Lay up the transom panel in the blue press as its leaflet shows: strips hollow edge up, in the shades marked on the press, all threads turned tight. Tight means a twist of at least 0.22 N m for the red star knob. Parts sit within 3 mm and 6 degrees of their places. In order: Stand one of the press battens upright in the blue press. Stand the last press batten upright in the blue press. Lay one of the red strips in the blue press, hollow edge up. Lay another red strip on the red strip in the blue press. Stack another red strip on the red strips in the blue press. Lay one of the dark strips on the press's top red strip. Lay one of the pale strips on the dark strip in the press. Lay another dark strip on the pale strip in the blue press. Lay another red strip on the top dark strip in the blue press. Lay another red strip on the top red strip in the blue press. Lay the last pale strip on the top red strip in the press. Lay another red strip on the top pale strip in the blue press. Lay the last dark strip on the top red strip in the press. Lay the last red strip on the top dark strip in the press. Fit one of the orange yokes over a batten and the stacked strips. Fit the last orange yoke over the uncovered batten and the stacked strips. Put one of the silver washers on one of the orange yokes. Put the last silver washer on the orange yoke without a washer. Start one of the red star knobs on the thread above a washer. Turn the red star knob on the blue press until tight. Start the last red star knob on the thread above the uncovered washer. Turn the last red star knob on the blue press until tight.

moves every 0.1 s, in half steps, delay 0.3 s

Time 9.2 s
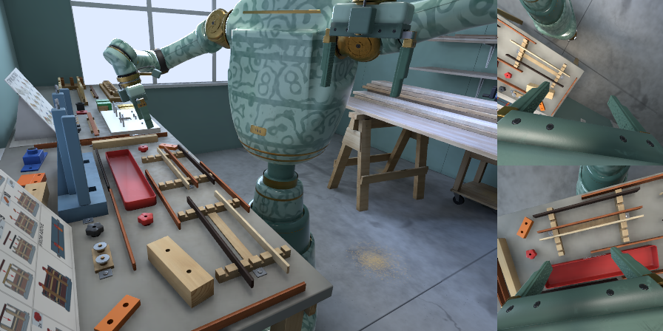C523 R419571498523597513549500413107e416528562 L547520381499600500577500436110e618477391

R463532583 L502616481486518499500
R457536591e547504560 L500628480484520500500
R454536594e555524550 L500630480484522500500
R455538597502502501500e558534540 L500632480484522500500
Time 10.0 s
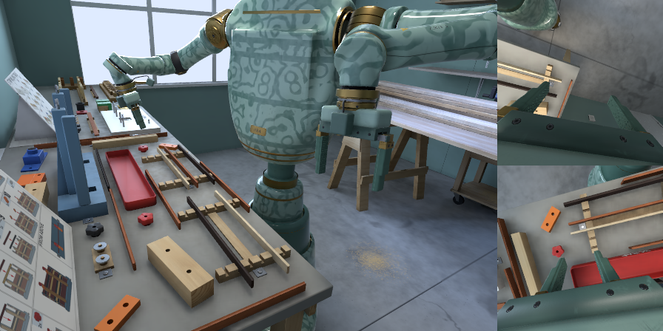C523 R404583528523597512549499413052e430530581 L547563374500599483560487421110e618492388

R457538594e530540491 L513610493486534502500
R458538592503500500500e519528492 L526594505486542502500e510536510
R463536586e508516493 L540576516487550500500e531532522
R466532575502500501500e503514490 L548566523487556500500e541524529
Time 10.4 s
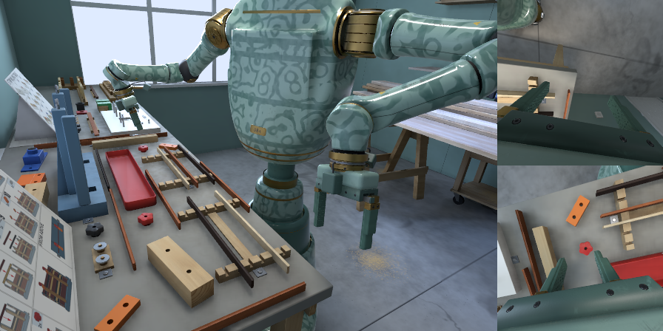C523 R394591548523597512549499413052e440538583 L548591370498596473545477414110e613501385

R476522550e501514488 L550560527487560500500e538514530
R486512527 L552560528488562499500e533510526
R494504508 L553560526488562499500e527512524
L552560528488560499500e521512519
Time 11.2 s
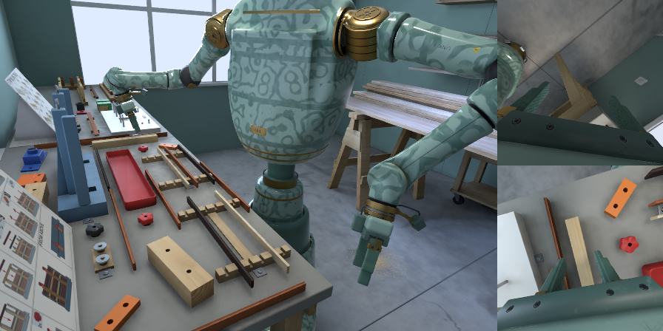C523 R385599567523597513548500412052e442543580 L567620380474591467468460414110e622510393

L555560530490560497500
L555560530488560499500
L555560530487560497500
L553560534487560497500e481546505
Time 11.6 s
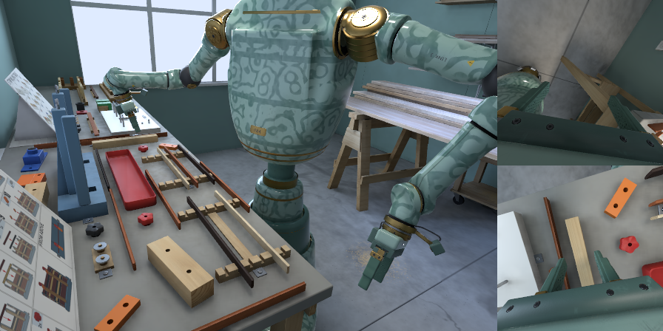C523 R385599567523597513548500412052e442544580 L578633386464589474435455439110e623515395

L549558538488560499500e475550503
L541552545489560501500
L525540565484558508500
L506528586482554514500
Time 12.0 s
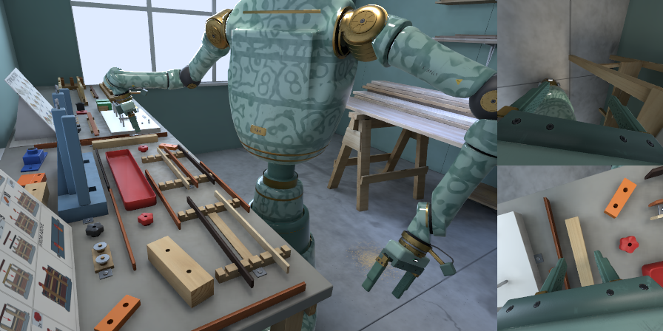C523 R385599567523597513548500412052e442543580 L589646393456588484415453477110e621524396

L491520602480552520500
L484514612480552522500
L483512616481552524500
L483512616481552524500
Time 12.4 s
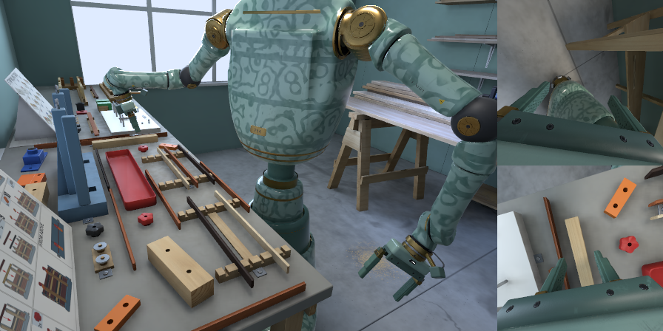C523 R385599567523597513548500412052e442544580 L593654408445584494417447519110e617535400

L484514614480550525500
L485514613480550525500
L485512610483548522500
L489510595485542519500
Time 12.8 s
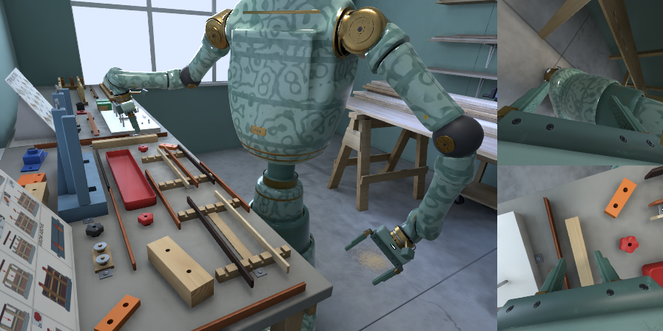C523 R385599567523597513548500412052e442544580 L589657432432573507442441555110e616546409

L492508565490528513500
L497504536494516508500
L500502513
L499500504
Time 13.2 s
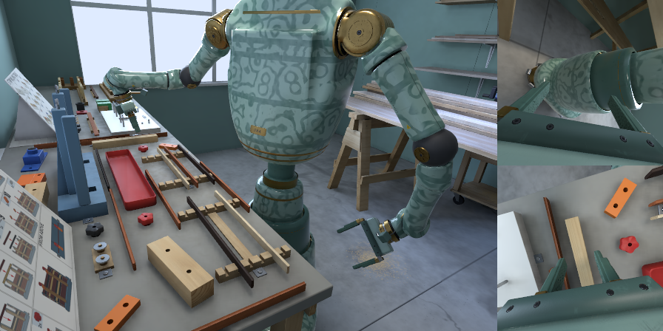C523 R385599567523597513548500412052e442544580 L586659454426563522473442577110e612556419

hold
hold
hold
R500504500500500500492
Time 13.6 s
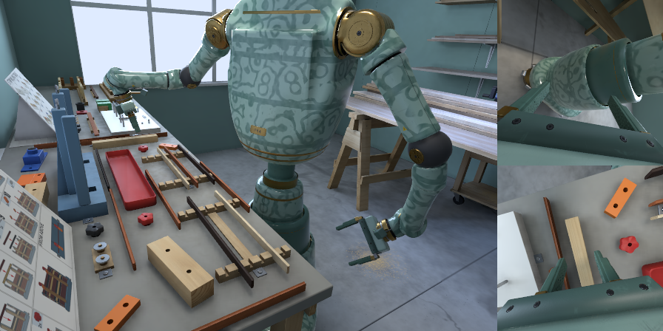C523 R385599567523597513548500412052e442544580 L586660457425562524478443579110e611558422

R500512500
R500522500500498500500
R499532502
R499536502
R500536500
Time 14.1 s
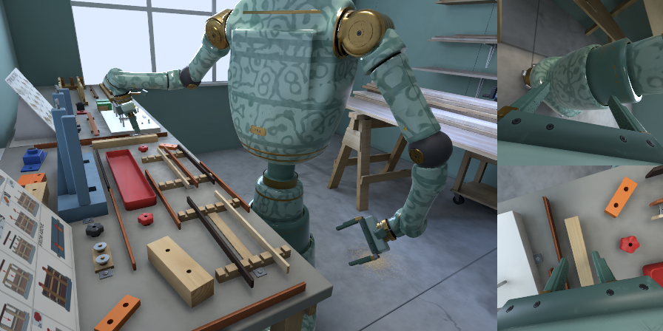C523 R385600567523597513548500412044e442544580 L586660457425562524477443579110e611558422

R500534500
R500530500
R500522500
R500514500
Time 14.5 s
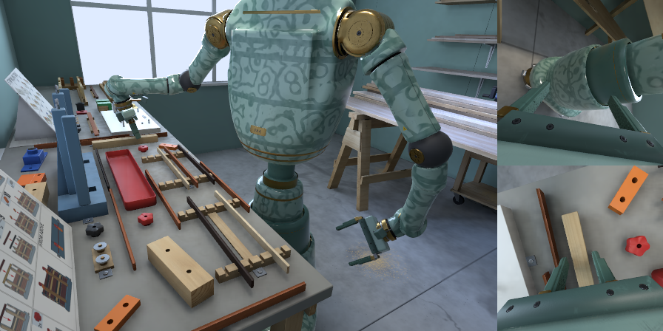C523 R385608567523596513549500413044e443548577 L586660457425562524477443579110e611558422

hold
hold
hold
R500500500500498500460
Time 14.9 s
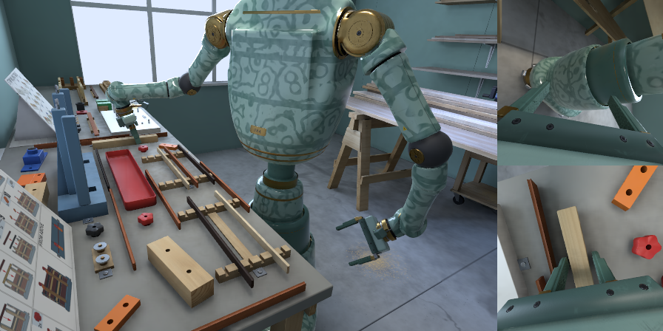C523 R385613567523596513549500413044e443549575 L586660457425562524477443579110e611558422

R500500500500498500460
R500500500500500500470
hold
hold
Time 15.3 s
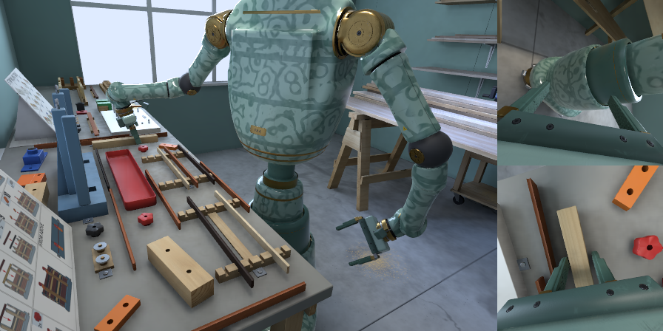C523 R385613567523597513550500413029e443550575 L586660457425562524477443579110e611558422

hold
R500494500
R500486500
R500468500e501494508
R501452498e502488514
R499440494500500503500
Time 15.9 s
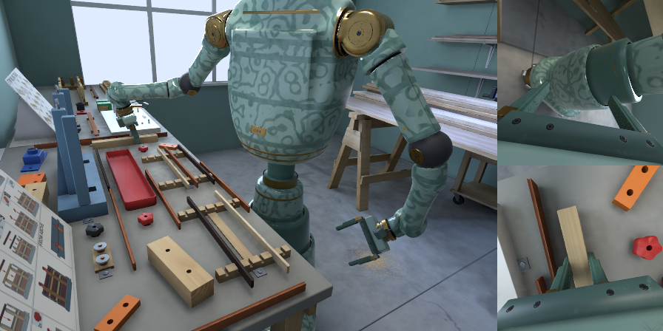C523 R385612567523596513550500413029e443549575 L586660457425562524477443579110e611558422

R497436485497500508500
R491442460490502520500
R487450432485502532500
R485454412482502542500e540536488
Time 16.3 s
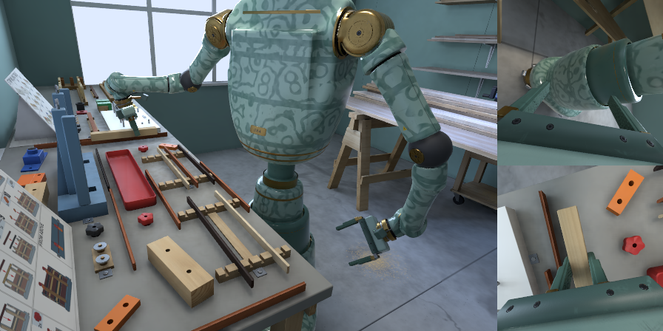C523 R385602566521597513550501413029e443547578 L586660457425562524477443579110e611558422

R481456401479502550500
R482460402478504551500
R488462409478506551500
R495468425478512551500e571560451
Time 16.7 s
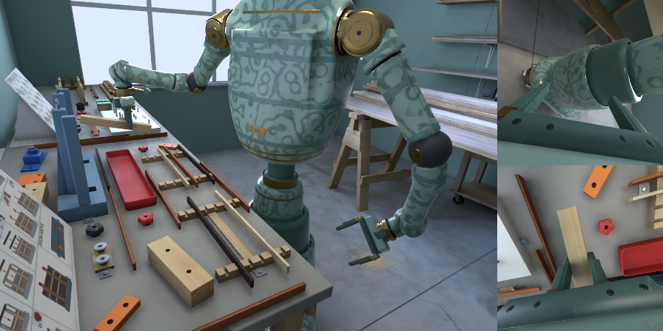C523 R382592551496600502548504412029e449549580 L586660457425562524477443579110e611558422

R504476440476516550500e586558448
R506480447475516549500e596550448
R505482445475514549500e596540448
R492482433476504547500
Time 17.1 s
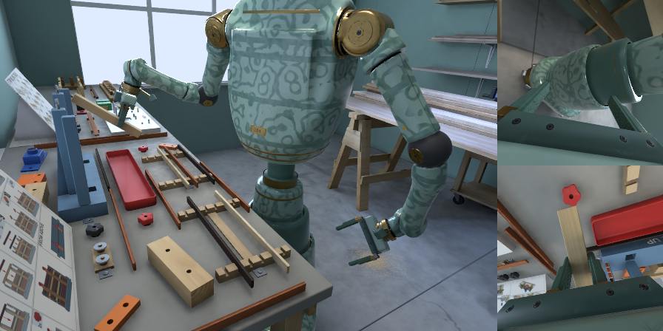C523 R380584533460591487540505409029e461560572 L586660457425562524477443579110e611558422

R479482413477494548500e545508485
R468482398477484548500e512494514
R466482394479480547500e486488525
R466484394480480545500e468490518
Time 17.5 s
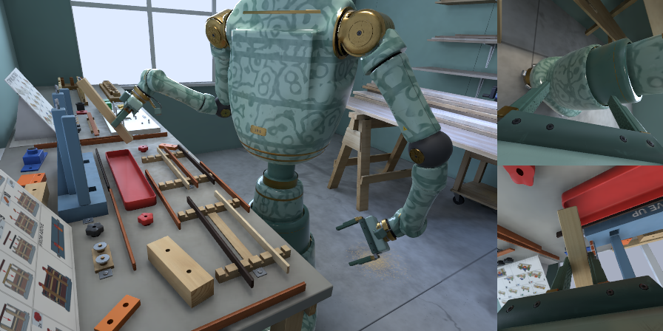C523 R380580520431568476533500406029e479569561 L586660457425562524477443579110e611558422

R468488401484480540500e461496505
R469500423488484529500e463504489
R469512448492490517500e465504483
R471518469e466500488
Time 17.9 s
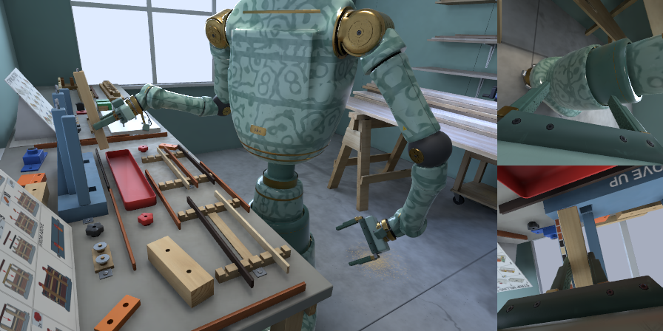C523 R373577498417537459544499410029e477568563 L586660457425562524477443579110e611558422

R475520483e472500491
R482516491500500500500e481500492
R491510495e491500495
Re497500498
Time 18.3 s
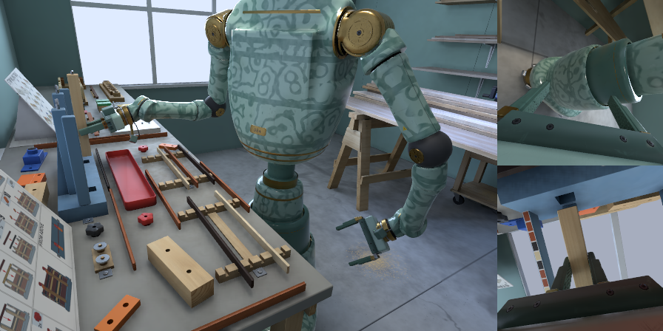C523 R366578488416526452550500413029e470569560 L586660457425562524477443579110e611558422

hold
R500500500
hold
hold
hold
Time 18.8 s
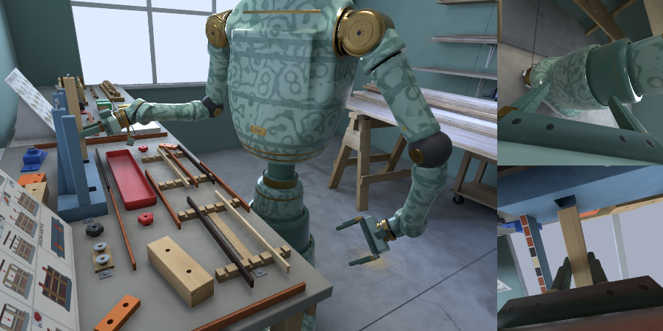C523 R365580487416526452550500413029e467569559 L586660457425562524477443579110e611558422

hold
R500500500
R502504501
R502508501
R502510501
R500510500
R500508500
R500508500
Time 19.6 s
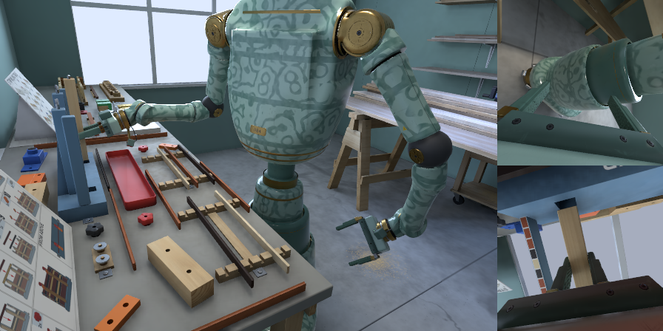C523 R365581487416526452550500413029e468569559 L586660457425562524477443579110e611558422

R502510501
R502510501
R500512500
R498510499
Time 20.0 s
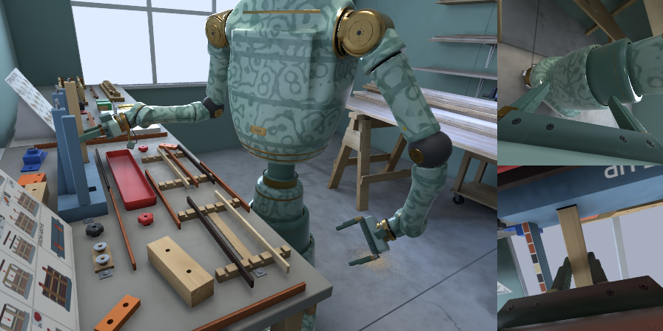C523 R365584487416526452550500413029e468569558 L586660457425562524477443579110e611558422

R500510500
R500510500
R500510500
R500508500
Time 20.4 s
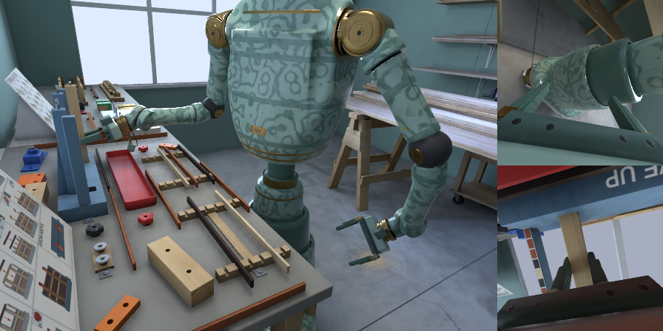C523 R365586487416526452550500413029e469569557 L586660457425562524477443579110e611558422

R500510500
R500510500
R500510500
R500510500
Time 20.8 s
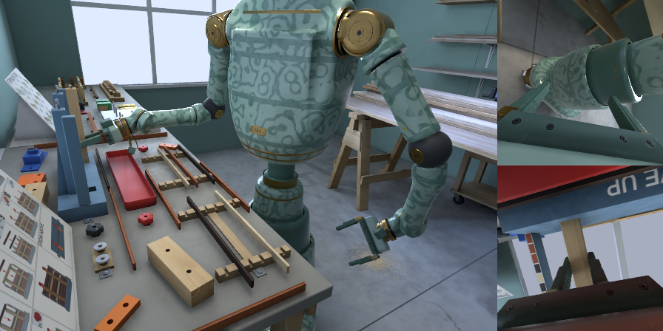C523 R365588487416526452550500413029e469570557 L586660457425562524477443579110e611558422

R500510500
R500510500
R500510500
R500512500
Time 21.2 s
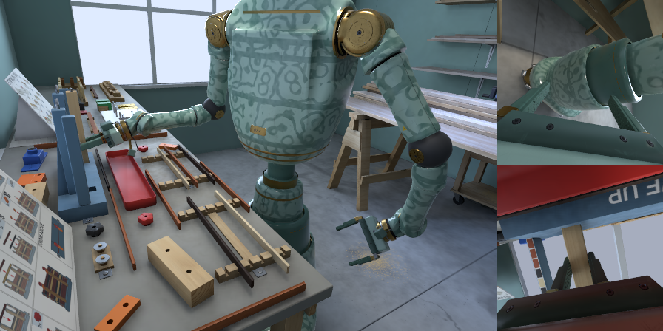C523 R365591487416526452550500413029e469570556 L586660457425562524477443579110e611558422

R500516500500500497500
R498500499500500500500
R500500500501500498500
hold
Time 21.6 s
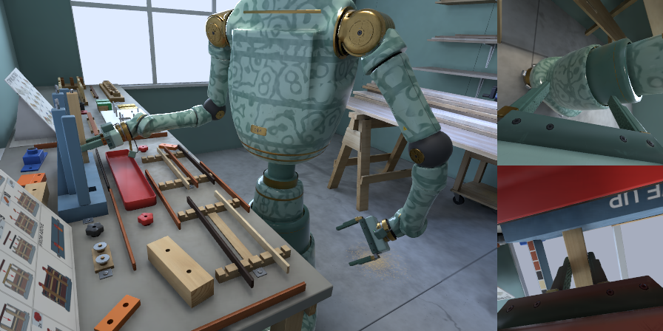C523 R365591487416525452550500413029e470570555 L586660457425562524477443579110e611558422

hold
hold
hold
R501502498500500500520
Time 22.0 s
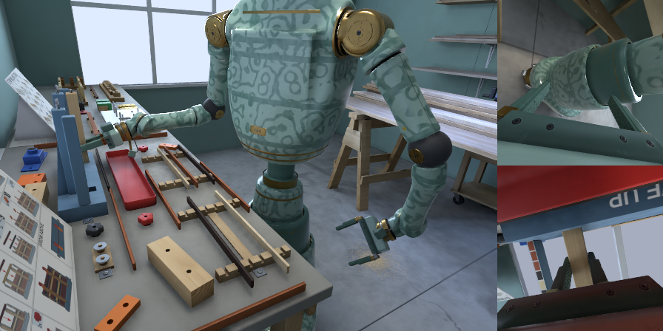C523 R365591487416526452550500413029e469570556 L586660457425562524477443579110e611558422

hold
hold
hold
hold
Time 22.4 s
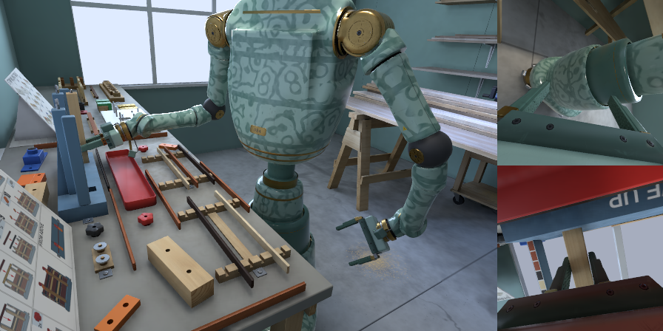C523 R365592487416526452550500413047e470570555 L586660457425562524477443579110e611558422

hold
R503498502
R511498506
R525498514
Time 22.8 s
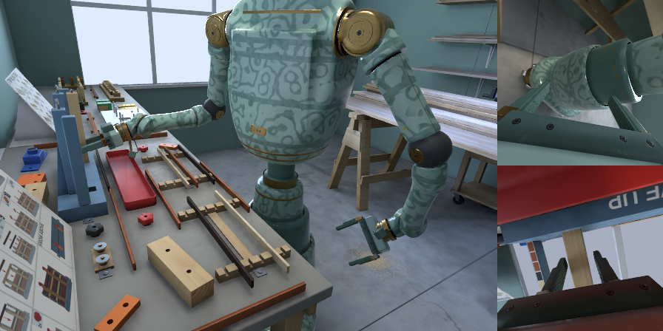C523 R365592487416526452550500413049e470570555 L586660457425562524477443579110e611558422

R538496522498500499522
R553496529
R564496535500500500500
R572496541
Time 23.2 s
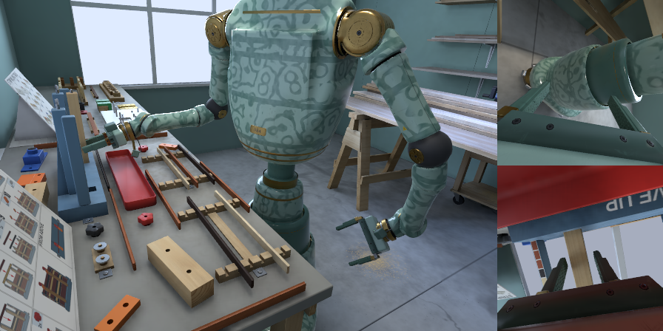C523 R368591489416526452550500413049e472570557 L586660457425562524477443579110e611558422

R579496544
R584498548
R586500549
R579500544
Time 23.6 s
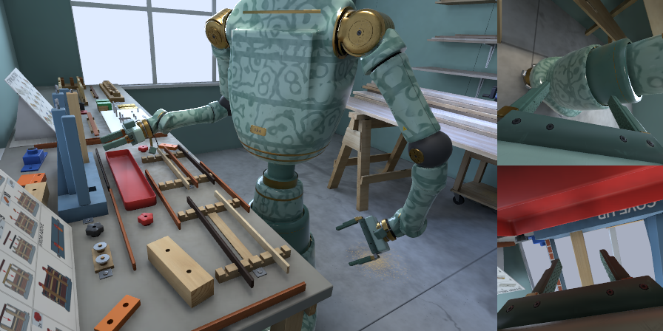C523 R382591497416526452550499413071e485567564 L586660457425562524477443579110e611558422

R570498540
R547498527
R527500514
R509500505
